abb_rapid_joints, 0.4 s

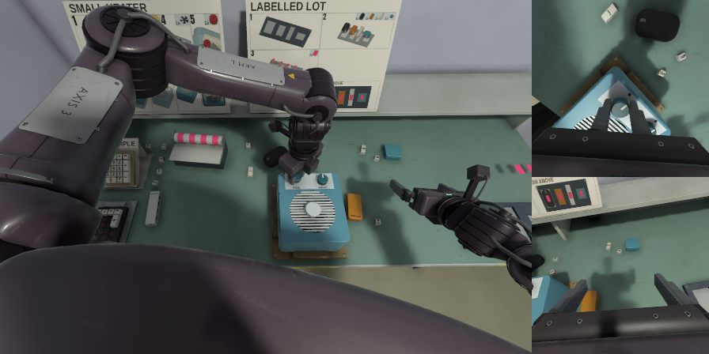R joints -30 54 10 128 -28 -35 -114, 480 -294 179, 76 12 -65, 15 -99 0, 110. L joints 92 12 -109 88 -71 3 43, 461 11 136, 0 0 -100, 83 -55 0, 29. Torso joints 807. Base. Camera 120 14 701, 49 12 -86, 24 -97 0
T_ROB_R: MoveAbsJ [-29.5,53.8,9.9,127.9,-28.1,-35.5,-114.2], vmax, fine, tool0;
T_ROB_R: g_MoveTo 110.0;
T_ROB_L: MoveAbsJ [92.2,11.9,-109.3,88.4,-71.2,2.5,43.1], vmax, fine, tool0;
T_ROB_L: g_MoveTo 28.8;
Set_torso [806.7];
Set_base [0.0,0.0,0.0];

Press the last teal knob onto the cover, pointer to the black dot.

T_ROB_R: MoveAbsJ [-29.4,53.8,9.9,127.9,-28.1,-35.5,-114.2], vmax, fine, tool0;
T_ROB_L: MoveAbsJ [91.4,11.6,-109.8,87.5,-70.7,2.1,42.8], vmax, fine, tool0;
T_ROB_L: g_MoveTo 0.3;
Set_base [0.0,-0.2,0.0];
